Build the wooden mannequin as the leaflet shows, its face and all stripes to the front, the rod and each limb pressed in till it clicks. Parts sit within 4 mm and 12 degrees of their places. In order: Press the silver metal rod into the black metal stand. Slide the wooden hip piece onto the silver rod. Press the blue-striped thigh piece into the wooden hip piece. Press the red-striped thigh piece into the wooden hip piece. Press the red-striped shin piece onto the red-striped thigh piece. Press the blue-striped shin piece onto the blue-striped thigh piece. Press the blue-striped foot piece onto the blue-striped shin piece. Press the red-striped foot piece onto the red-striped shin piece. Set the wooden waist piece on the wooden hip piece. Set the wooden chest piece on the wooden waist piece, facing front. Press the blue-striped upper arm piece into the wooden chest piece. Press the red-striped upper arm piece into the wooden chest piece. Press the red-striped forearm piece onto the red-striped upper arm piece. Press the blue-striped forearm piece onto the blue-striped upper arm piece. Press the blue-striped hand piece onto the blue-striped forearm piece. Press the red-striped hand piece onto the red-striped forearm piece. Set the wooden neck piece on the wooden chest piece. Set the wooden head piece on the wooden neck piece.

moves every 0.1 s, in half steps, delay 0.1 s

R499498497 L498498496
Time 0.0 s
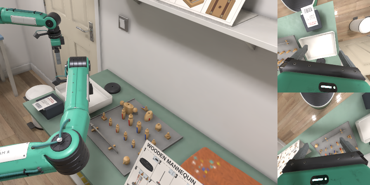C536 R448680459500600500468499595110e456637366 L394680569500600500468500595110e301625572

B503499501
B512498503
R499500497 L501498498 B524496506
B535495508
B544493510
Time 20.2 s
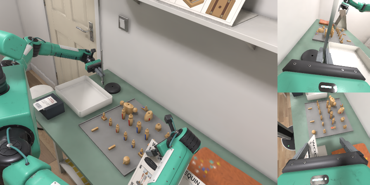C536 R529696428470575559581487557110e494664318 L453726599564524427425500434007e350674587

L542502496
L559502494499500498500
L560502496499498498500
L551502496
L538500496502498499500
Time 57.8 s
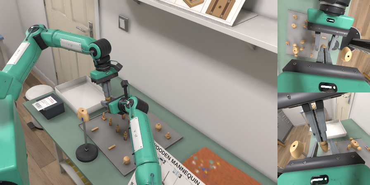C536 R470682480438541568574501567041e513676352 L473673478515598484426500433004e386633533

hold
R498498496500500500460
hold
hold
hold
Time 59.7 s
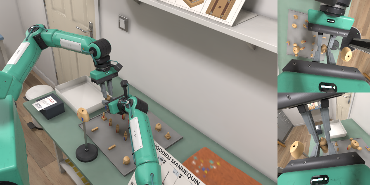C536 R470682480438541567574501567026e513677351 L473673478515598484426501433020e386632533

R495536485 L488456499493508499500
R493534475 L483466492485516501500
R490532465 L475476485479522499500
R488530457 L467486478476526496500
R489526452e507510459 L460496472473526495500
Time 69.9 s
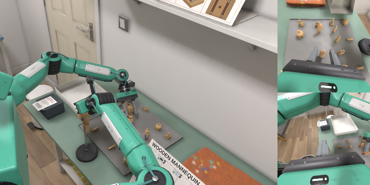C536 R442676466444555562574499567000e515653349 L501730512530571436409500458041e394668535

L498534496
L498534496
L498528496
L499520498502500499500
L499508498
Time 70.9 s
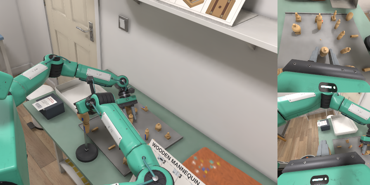C536 R442676466444555562574499567000e515652349 L501740511530571436409501458025e396672534

hold
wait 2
L499476498
L496456497
L489440494
L474438488
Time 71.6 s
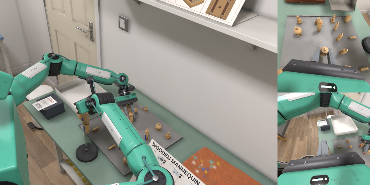C536 R442676466444555562574499567000e515652349 L500733511530571436409501458025e393669535

L451438476500498500500e449468513
L428442465e427468514
L412446458e413474512
L405454454e409482508
L403460453501500502500
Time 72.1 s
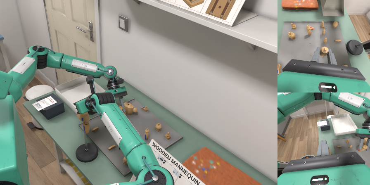C536 R442676466444555562574499567000e515652349 L484720504531571437410501457025e378662538

L402462451
L402464451
L402464451498500501500
L401464449
L405466448
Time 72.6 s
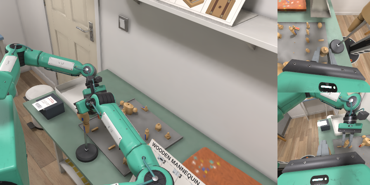C536 R442676466444555562574499567000e515653349 L459711491532571438410501456025e352660537

L412468444501500502500
L424472441
L448478441
L471484443498500501500
L494490450
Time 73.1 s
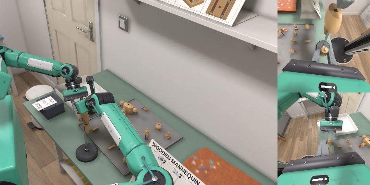C536 R442676466444555562574499567000e515653349 L440704477531572438411501455025e333660531

L507496459
L510498473
hold
hold
hold
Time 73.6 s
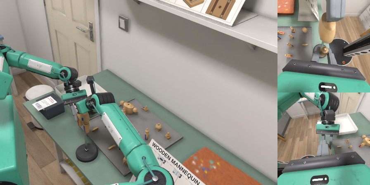C536 R442676466444555562574499567000e515653349 L441704470531572438411500455025e335660532

hold
hold
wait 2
R498504496 L506498484503498501500
R498508496503498501500 L512498470504498503500
R500510496504498503500 L515496466504498503500
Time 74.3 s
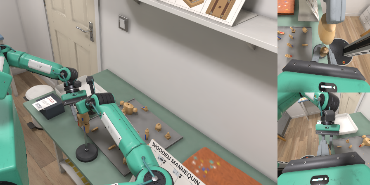C536 R442677466444555562574499567000e515653349 L442704469531572439411500455025e336660532

R500508496 L511496473503498501500
R498504496 L505496482
hold
hold
hold
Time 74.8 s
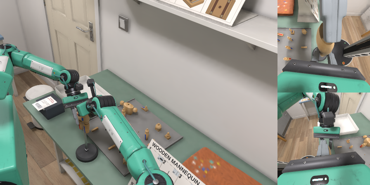C536 R442679466443554562574499568000e516656349 L444703464531574440411500454025e342660534

hold
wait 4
R499500498501500502500 L498496496
L498494496
R498500496 L499490498501500502500
R498502496 L500488500
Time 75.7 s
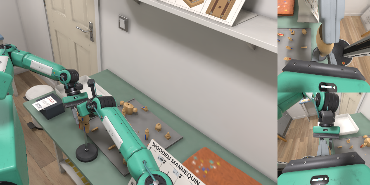C536 R442679466443553563574500568000e516656349 L444703464531574440411500454025e342660534

R498506496 L499488498
R499506498 L498490496
R499504498
hold
R498500496
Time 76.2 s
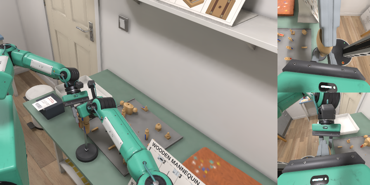C536 R442680466443553563574500568000e516657349 L444701464531574440411499454025e342660534

L499498498
hold
L499494498
R499502498 L499490498
R498504496 L499488498
R498508496 L499488498
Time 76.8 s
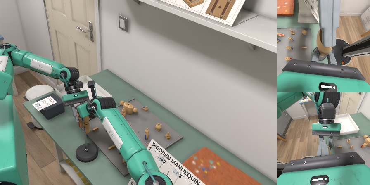C536 R442680466443553563574500568000e516658349 L444700464531574440411499454025e342659534

hold
L499490498499500498500
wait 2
R496502497 L499494498
R496494497 L499498498
R496482497 L499500498
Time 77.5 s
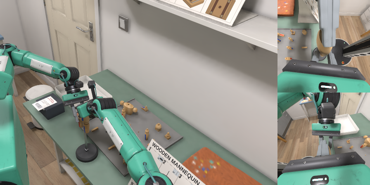C536 R442680466443552563574500568000e516657349 L444700464531574440411500454025e342659534

R498472496 L498504496
R499478498
hold
L497502499
hold
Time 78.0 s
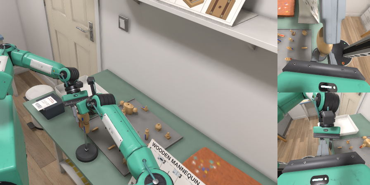C536 R442676466443553563574500568000e516655349 L444700464531573440411500454025e342660534

R498498496 L497502499501500502516
hold
hold
hold
hold
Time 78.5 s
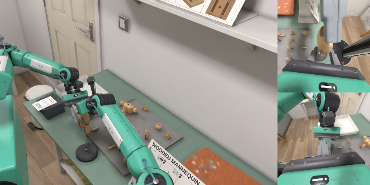C536 R442676466443553562574500568000e516655349 L444701464531574440411499454041e342660534

hold
L491498513
L482498533
L479498545503498501500
L485500549506498504500
L507506557510498506500
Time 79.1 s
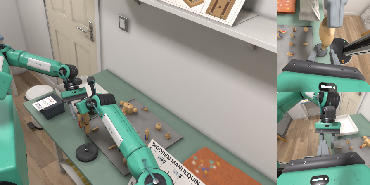C536 R442676466443553562574500568000e516655349 L441701472531575441412499453041e336660532

L530512563511496510500
L553518570514494511500
Re498502501 L567522572519492511479e575490522
L576522572519492511500
L579522569519492513500
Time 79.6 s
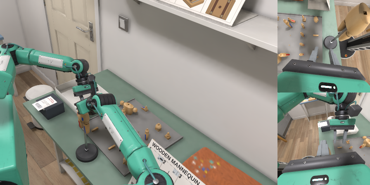C536 R442676467443553563574500568000e516655349 L455705492526584453415497448020e349658536

Re498504501 L579524569521492512500e593488514
L580520571520490510500
L579516573520490510500
L579518573520490510500
L578520572519492509500
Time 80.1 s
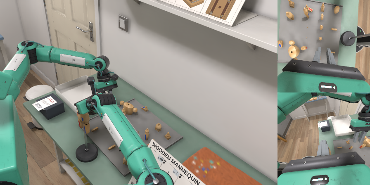C536 R442676466443553563574500568000e516655349 L473711509519593468419497442020e368656538

L574522567519492509500e587488492
L559526554517492508500e575494491
L543530539516492506500e562498491
L524536522511496504500e537506494
L511532510507498501500
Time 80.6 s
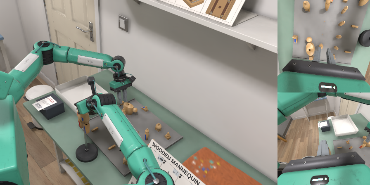C536 R442676466443553562574500568000e516655349 L489720524514598483423499436020e389655536

L503518501504498500500
L499506498
hold
hold
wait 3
L499510498
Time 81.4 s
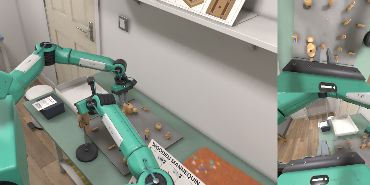C536 R442676466443553562574500568000e516655349 L490722525514598485424500436020e390656536

L499526498
L499536498
L499536498
L499530498
L499522498
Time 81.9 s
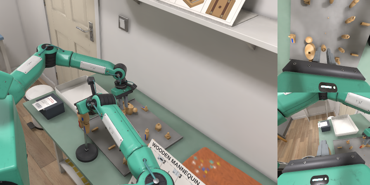C536 R442676466443553562574500568000e516655349 L490730525513598484424500436020e390658536

hold
L498500496
L498498496500500500480
hold
hold
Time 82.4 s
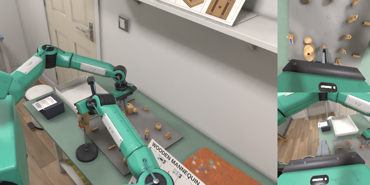C536 R442676466443553563574500568000e516655349 L490732525514598484423500436004e391660536

hold
L499500498
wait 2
L499482498
L498464496
L496448491
L490444483
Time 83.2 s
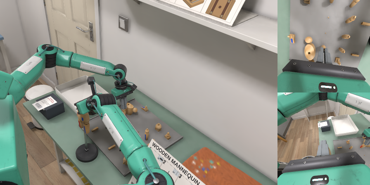C536 R442676467443553562574500568000e516655349 L490729525513598484424500436004e390659536

L479442466500498500500
L469442448
L460450430500498500500e475480503
L455464419500496500500e477482502
L452482412
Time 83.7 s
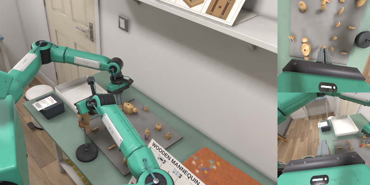C536 R442676466443553562574500568000e516655349 L484715515514598485424501435004e384654537

L449498411498496501500
L452518417
L458534425498498501500
L468544442498498501500
L479546459
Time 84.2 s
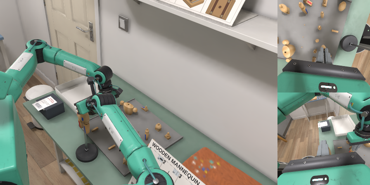C536 R442676466443553562574500568000e516655349 L472717494515598485426501432004e379654538

L487544477500498500500
L495536489
L498520496
L499504498
hold
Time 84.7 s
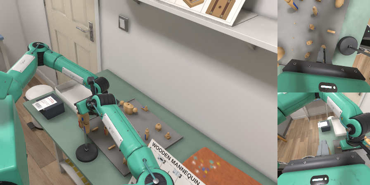C536 R442676466443553562574500568000e516655349 L469727488515598485427500431004e379658538

hold
hold
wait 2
L499510498e506496499
L499520498
L499518498
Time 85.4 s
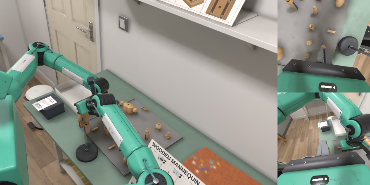C536 R442676466443553563574500568000e516655349 L469729489515598485427500431004e380657538

L499512498499500498500
L499508498
L497506499500500500500
L498502496
hold
